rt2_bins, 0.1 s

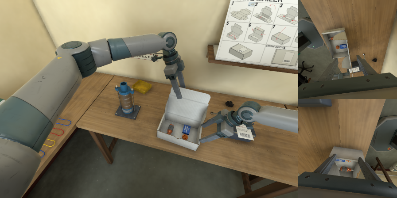R 556 -226 84, 10 43 -90, -97 23 0, 90. L 666 -78 273, -9 -39 -92, 97 -24 0, 76. Base. Camera 133 11 728, 70 10 -71, 15 -99 0

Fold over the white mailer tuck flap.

0 128 128 128 128 128 128 76 128 127 128 128 128 128 103 128 128 128
